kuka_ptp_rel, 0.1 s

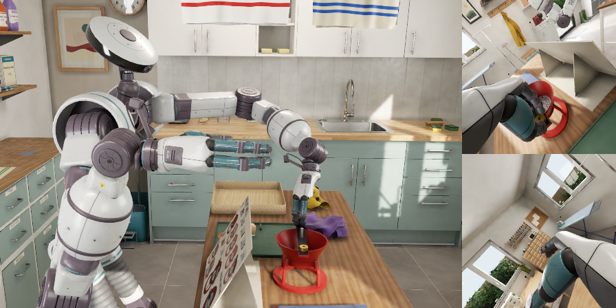R joints 26 42 52 123 66 -68 79, 548 -598 1394, 79 61 -6, 61 -79 3, 119, tips 21 -14 152, 30 130 154, 6 130 155. L joints 110 36 -107 91 124 -50 -59, 692 28 982, 0 0 -100, 14 99 0, 16, tips 22 -39 153, 34 -75 154, 8 -75 155. Torso joints 511. Base. Camera 640 -1474 1612, -13 96 -26, 99 13 1

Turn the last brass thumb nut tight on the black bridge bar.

R: PTP_REL {A1 -0.06, A2 -0.06, A3 -0.01, A4 0.01, A5 -0.02, A6 0.01, A7 -0.04}
L: PTP_REL {A1 -0.93, A2 -2.75, A3 1.03, A4 -4.24, A5 1.61, A6 -8.00, A7 -10.53}
L: GRIP(1.3)
